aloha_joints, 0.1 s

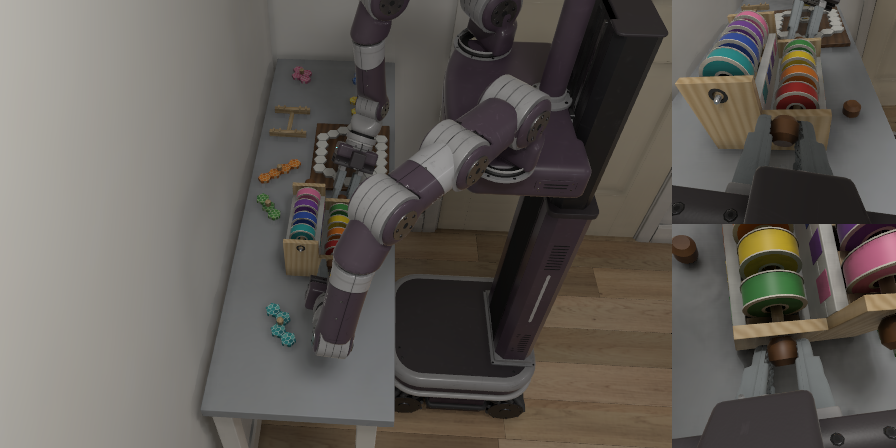R joints -25 40 55 90 -37 -44 -36, 366 56 54, 27 58 -76, 94 0 34, 24. L joints 47 91 -10 83 -135 -81 -4, 375 295 88, 9 -94 -34, -97 0 -26, 24. Torso joints 803. Base. Camera 310 1069 1106, 5 -66 -75, -100 -7 0
[0.818, 1.582, -0.170, 1.446, -2.349, -1.417, -0.066, 0.25, -0.433, 0.705, 0.962, 1.563, -0.640, -0.771, -0.634, 0.25, 0.803, 0.000, 0.000, 0.000]

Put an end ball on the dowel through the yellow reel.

[0.820, 1.568, -0.164, 1.466, -2.347, -1.382, -0.073, 0.00, -0.433, 0.705, 0.962, 1.562, -0.640, -0.772, -0.633, 0.00, 0.804, 0.000, 0.000, 0.000]
